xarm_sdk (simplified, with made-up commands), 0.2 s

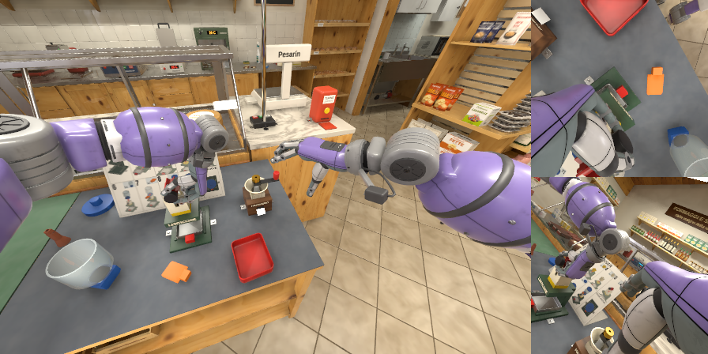R 459 -67 316, 28 38 -88, 53 70 47, 96, tips 15 -12 123, 21 106 124, 4 106 125, -13 107 122. L 475 263 222, -24 89 -38, -12 36 93, 17, tips 16 -24 124, 16 -67 125, 6 -45 63, -10 -43 56. Base. Head 0 41. Camera 134 0 596, 75 0 -66, 0 -100 0
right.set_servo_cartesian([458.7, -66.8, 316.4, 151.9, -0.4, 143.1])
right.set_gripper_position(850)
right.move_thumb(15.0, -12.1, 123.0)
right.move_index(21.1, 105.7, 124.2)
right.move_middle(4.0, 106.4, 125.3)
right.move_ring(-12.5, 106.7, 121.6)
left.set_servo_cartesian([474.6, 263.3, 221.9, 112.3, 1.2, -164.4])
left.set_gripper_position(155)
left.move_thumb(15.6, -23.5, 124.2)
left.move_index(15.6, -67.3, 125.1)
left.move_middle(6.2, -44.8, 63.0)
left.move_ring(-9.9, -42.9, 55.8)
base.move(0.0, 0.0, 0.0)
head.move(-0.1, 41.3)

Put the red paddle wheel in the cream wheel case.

right.set_servo_cartesian([458.7, -66.9, 316.4, 151.9, -0.4, 143.1])
right.move_thumb(14.9, -12.0, 123.1)
right.move_index(21.1, 105.6, 124.3)
right.move_ring(-12.6, 106.7, 121.6)
left.set_servo_cartesian([474.5, 263.2, 209.9, 112.3, 1.2, -164.4])
left.set_gripper_position(22)
left.move_thumb(18.7, -56.5, 112.2)
left.move_index(20.6, -35.1, 111.5)
left.move_middle(6.3, -44.8, 62.9)
left.move_ring(-9.9, -42.1, 56.6)
base.move(-0.1, 0.1, 0.0)
